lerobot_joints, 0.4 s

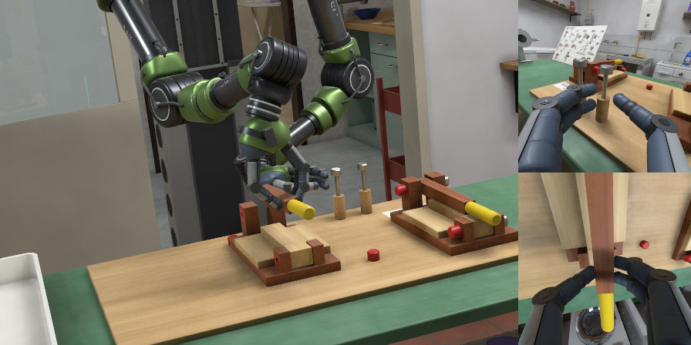R joints -21 31 80 -31 -112 -81, 631 -46 152, 9 21 -97, -4 98 21, 18, tips 0 -18 145, 12 18 146, -12 17 146. L joints -72 -24 94 -99 -68 -158, 365 111 85, 82 57 0, 57 -82 1, 21, tips 0 20 145, 12 -18 146, -12 -18 146. Torso joints 705. Base. Camera 2006 -485 586, -93 27 -26, 30 95 -12
{"right_j1.pos": -20.5, "right_j2.pos": 31.4, "right_j3.pos": 79.8, "right_j4.pos": -30.8, "right_j5.pos": -112.4, "right_j6.pos": -80.8, "right_grip.pos": 14, "right_thumb_x.pos": 0.0, "right_thumb_y.pos": -18.0, "right_thumb_z.pos": 144.9, "right_index_x.pos": 11.5, "right_index_y.pos": 17.5, "right_index_z.pos": 146.0, "right_middle_x.pos": -11.5, "right_middle_y.pos": 16.6, "right_middle_z.pos": 146.0, "left_j1.pos": -71.8, "left_j2.pos": -24.0, "left_j3.pos": 93.8, "left_j4.pos": -98.6, "left_j5.pos": -68.4, "left_j6.pos": -157.8, "left_grip.pos": 16, "left_thumb_x.pos": 0.0, "left_thumb_y.pos": 19.6, "left_thumb_z.pos": 145.4, "left_index_x.pos": 11.5, "left_index_y.pos": -18.1, "left_index_z.pos": 146.1, "left_middle_x.pos": -11.5, "left_middle_y.pos": -18.1, "left_middle_z.pos": 146.1, "t1.pos": 705.1, "forward.pos": 0.0, "left.pos": 0.0, "turn_left.pos": 0.0}

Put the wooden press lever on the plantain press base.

{"right_j1.pos": -21.2, "right_j2.pos": 29.7, "right_j3.pos": 81.7, "right_j4.pos": -31.4, "right_j5.pos": -112.5, "right_j6.pos": -81.5, "right_grip.pos": 2, "right_thumb_x.pos": 0.0, "right_thumb_y.pos": 3.6, "right_thumb_z.pos": 135.5, "right_index_x.pos": 11.5, "right_index_y.pos": -2.3, "right_index_z.pos": 138.1, "right_middle_x.pos": -11.5, "right_middle_y.pos": -0.2, "right_middle_z.pos": 139.9, "left_j1.pos": -71.8, "left_j2.pos": -24.0, "left_j3.pos": 93.8, "left_j4.pos": -98.6, "left_j5.pos": -68.4, "left_j6.pos": -157.8, "left_grip.pos": 16, "left_thumb_x.pos": 0.0, "left_thumb_y.pos": 19.7, "left_thumb_z.pos": 145.4, "left_index_x.pos": 11.5, "left_index_y.pos": -18.5, "left_index_z.pos": 145.9, "left_middle_x.pos": -11.5, "left_middle_y.pos": -18.5, "left_middle_z.pos": 145.9, "t1.pos": 705.1, "forward.pos": -0.1, "left.pos": 0.0, "turn_left.pos": 0.0}
